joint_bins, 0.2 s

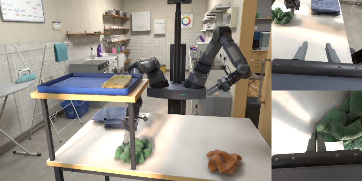R joints 6 84 11 35 -54 50 -105, 741 -239 818, 31 -20 -93, 78 62 13, 3. L joints 1 41 -31 85 51 84 -136, 502 213 1051, 1 -82 -57, -100 -1 0, 48. Torso joints 590. Base. Camera 1798 93 1415, -94 -23 -27, -23 97 -3

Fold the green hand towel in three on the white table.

127 124 127 135 127 126 132 10 128 128 128 128 128 128 128 111 128 128 128 128
